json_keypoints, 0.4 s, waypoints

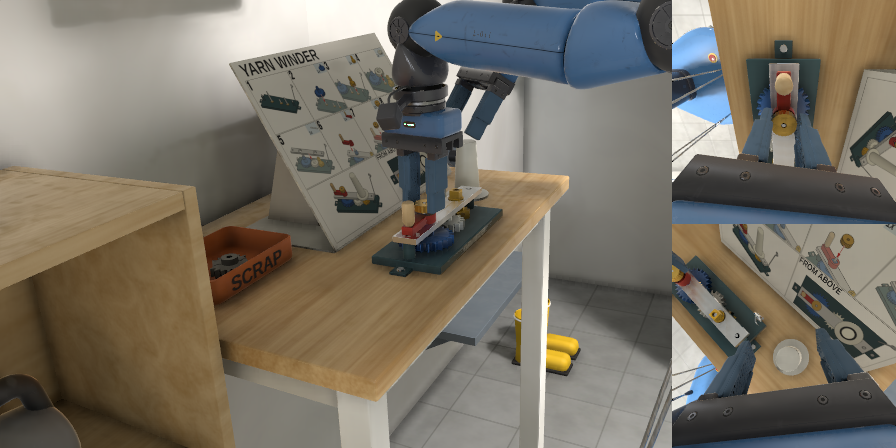R 501 -127 122, 33 45 -83, 81 -59 1, 74. L 455 120 76, 1 0 -100, 98 -18 1, 29. Base. Camera 79 903 357, 52 -79 -33, -85 -53 -8
{"right": {"points": [461.4, -180.9, 221.6, 463.2, -99.1, 121.9, 539.6, -154.4, 122.5]}, "left": {"points": [453.9, 120.8, 195.7, 479.1, 115.8, 75.9, 430.6, 124.6, 75.5]}, "base": [0.0, 0.0, 0.000]}

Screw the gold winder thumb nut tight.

{"right": {"points": [461.5, -182.5, 222.1, 462.2, -100.7, 122.4, 539.1, -155.3, 122.8]}, "left": {"points": [453.5, 120.5, 195.6, 462.8, 115.7, 75.7, 444.9, 124.6, 75.6]}, "base": [-0.1, -0.3, 0.000]}
